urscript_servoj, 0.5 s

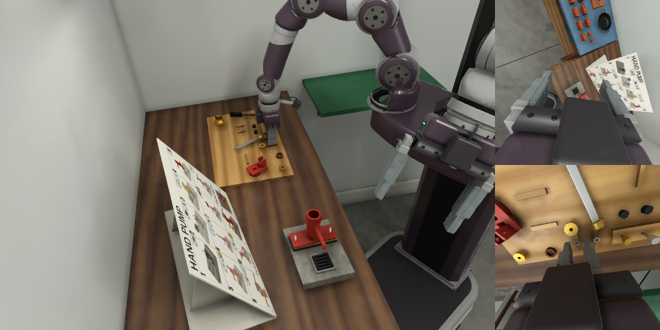R joints 57 27 40 93 0 20 -27, 254 -490 42, 0 0 -100, -50 -86 0, 24. L joints -6 11 -5 103 0 41 36, 518 140 402, 51 -5 -86, 42 -86 29, 94. Torso joints 693. Base. Camera 909 292 815, -43 -62 -66, -78 63 -8
servoj([0.9994, 0.4681, 0.7018, 1.6203, 0.0055, 0.3512, -0.4780]) # right
rq_move(190) # right
servoj([-0.1033, 0.1848, -0.0954, 1.8019, -0.0011, 0.7167, 0.6236]) # left
rq_move(0) # left
set_torso([0.693])
set_base([0.000, 0.000, 0.0000])

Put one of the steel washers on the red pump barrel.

servoj([0.9965, 0.5059, 0.7120, 1.5967, 0.0061, 0.3267, -0.4754]) # right
set_base([0.000, 0.000, 0.0003])
